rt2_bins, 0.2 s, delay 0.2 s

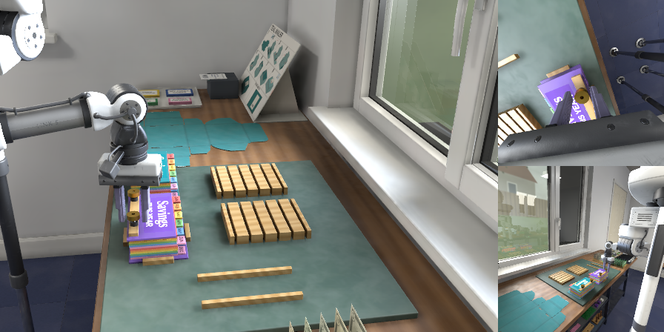R 475 -272 101, -1 0 -100, -99 17 1, 34. Base. Camera 521 -1247 627, 17 90 -40, 98 -17 2

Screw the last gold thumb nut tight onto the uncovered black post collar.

0 128 128 128 128 128 215 176 128 128 128
